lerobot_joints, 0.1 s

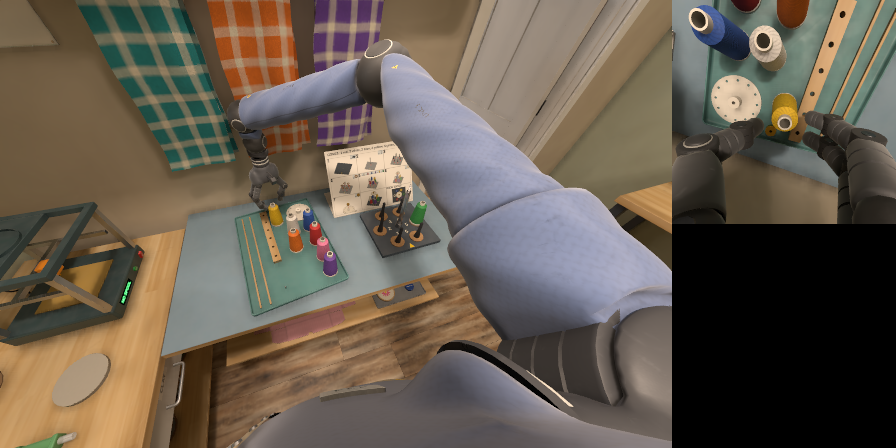R joints 100 10 -116 73 -69 16 45, 901 6 138, 0 0 -100, -32 95 0, 52, tips 0 -38 176, 15 37 178, -15 37 178. Torso joints 778. Base. Camera 134 -28 763, 65 -21 -73, -31 -95 0
{"j1.pos": 99.8, "j2.pos": 10.0, "j3.pos": -116.4, "j4.pos": 72.7, "j5.pos": -69.1, "j6.pos": 16.0, "j7.pos": 44.7, "grip.pos": 34, "thumb_x.pos": 0.0, "thumb_y.pos": -38.3, "thumb_z.pos": 176.3, "index_x.pos": 15.2, "index_y.pos": 36.5, "index_z.pos": 178.2, "middle_x.pos": -15.2, "middle_y.pos": 36.6, "middle_z.pos": 178.0, "t1.pos": 777.9, "forward.pos": 0.0, "left.pos": 0.0, "turn_left.pos": 0.0}

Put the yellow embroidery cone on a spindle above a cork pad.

{"j1.pos": 97.7, "j2.pos": 9.8, "j3.pos": -116.9, "j4.pos": 71.7, "j5.pos": -67.9, "j6.pos": 14.6, "j7.pos": 44.3, "grip.pos": 35, "thumb_x.pos": 0.0, "thumb_y.pos": -38.4, "thumb_z.pos": 176.3, "index_x.pos": 15.2, "index_y.pos": 36.9, "index_z.pos": 178.2, "middle_x.pos": -15.2, "middle_y.pos": 36.7, "middle_z.pos": 177.9, "t1.pos": 777.9, "forward.pos": 0.0, "left.pos": 0.0, "turn_left.pos": 0.0}
